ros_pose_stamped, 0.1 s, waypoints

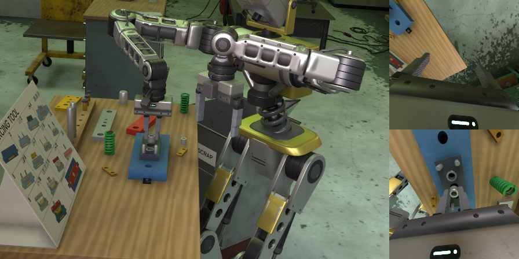R 351 -154 84, 0 0 -100, 72 -69 0, 20. L 447 195 265, 0 0 -100, 0 100 0, 110. Base. Camera 1494 1147 833, -66 -65 -38, -72 69 7
right_pose: {position: {x: 0.3507, y: -0.1536, z: 0.0843}, orientation: {x: 0.919, y: 0.394, z: 0.000, w: 0.001}}
right_gripper: {position: 0.0203}
left_pose: {position: {x: 0.4465, y: 0.1946, z: 0.2647}, orientation: {x: 0.001, y: -1.000, z: 0.000, w: 0.000}}
left_gripper: {position: 0.1100}
base: {forward: 0.0000, left: 0.0000, turn_left: 0.000}

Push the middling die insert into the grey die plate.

right_pose: {position: {x: 0.3510, y: -0.1533, z: 0.0773}, orientation: {x: 0.918, y: 0.396, z: 0.001, w: 0.003}}
right_gripper: {position: 0.0107}
left_pose: {position: {x: 0.4464, y: 0.1946, z: 0.2647}, orientation: {x: 0.001, y: -1.000, z: 0.000, w: 0.000}}
base: {forward: 0.0003, left: 0.0001, turn_left: 0.001}
